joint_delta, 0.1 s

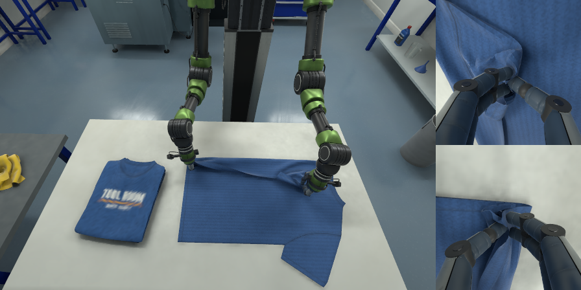R joints 10 9 89 13 -77 157, 525 -280 838, -26 0 -96, -94 -23 26, 0, tips 0 -10 146, 12 5 147, -12 6 148. L joints 1 30 63 11 -70 162, 649 217 856, -27 1 -96, 92 -28 -26, 0, tips 0 8 145, 12 -3 147, -12 -3 146. Torso joints 681. Base. Camera 1029 -154 1677, -58 0 -81, 0 100 0

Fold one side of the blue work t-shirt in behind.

R501502491502506498500t500518491i500487493m500485493 L499511462501527495500t500485493i500513493m500511494
